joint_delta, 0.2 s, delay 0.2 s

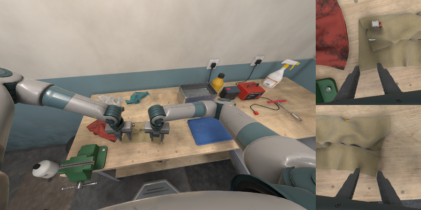R joints 60 24 -86 124 62 -98 108, 413 -45 938, 0 0 -100, -19 -98 0, 48. L joints 94 31 -127 126 -110 60 -84, 443 152 939, 0 0 -100, -5 -100 0, 48. Torso joints 854. Base. Head -8 48. Camera 134 -10 1577, 66 -9 -75, -14 -99 0

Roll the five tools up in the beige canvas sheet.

R496499500498495500510500 L485505515499494513490500 B500500500
